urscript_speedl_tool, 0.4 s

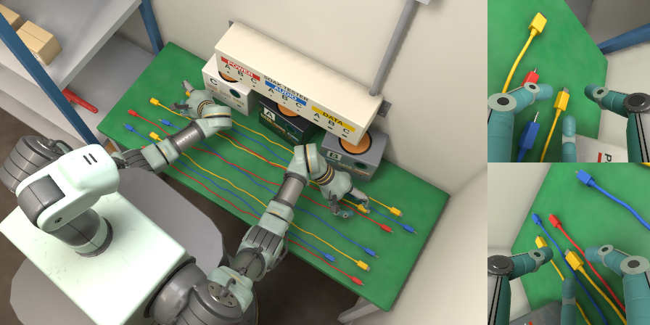R 284 1325 403, 66 67 -33, -60 74 31, 44, tips 0 -30 146, 26 15 147, -26 15 147. L -225 1327 782, -46 57 68, -33 -82 47, 44, tips 0 30 147, 26 -15 146, -26 -15 146. Base. Camera 1372, -3 93 38, 100 3 0

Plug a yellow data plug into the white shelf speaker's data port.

speedl(in_tool([0.000, 0.000, 0.000, 0.00, 0.00, 0.00]), a=5) # right
rq_move(176) # right
set_thumb([0.000, 0.000, 0.000]) # right
set_index([0.000, 0.000, 0.000]) # right
set_middle([0.000, 0.000, 0.000]) # right
speedl(in_tool([-0.027, -0.019, 0.052, 0.02, 0.05, -0.01]), a=5) # left
rq_move(194) # left
set_thumb([0.000, -0.011, -0.001]) # left
set_index([-0.011, 0.007, -0.002]) # left
set_middle([0.011, 0.006, -0.002]) # left
set_base([0.000, 0.000, 0.000])
